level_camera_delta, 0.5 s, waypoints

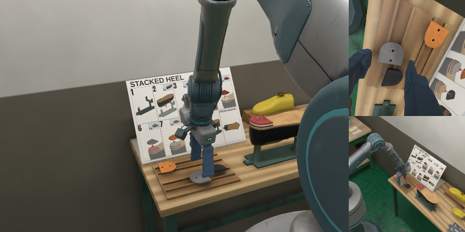R 51 475 728, -6 98 19, -36 -20 91, 68. Camera 1345, -2 41 91, 100 4 0

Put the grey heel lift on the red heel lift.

R500537500500499502500
